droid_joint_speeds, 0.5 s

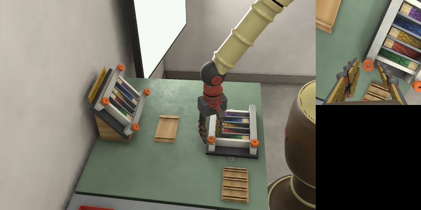R joints -21 8 36 99 0 37 84, 502 180 95, 1 0 -100, -89 -45 0, 45. Torso joints 181. Base. Camera 451 1081 1022, 20 -73 -65, -98 -19 -8

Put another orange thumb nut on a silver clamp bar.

[0.33, 0.09, -0.09, -0.17, -0.18, 0.09, -0.76, 0.63, 0.000, 0.000, 0.000, 0.000]
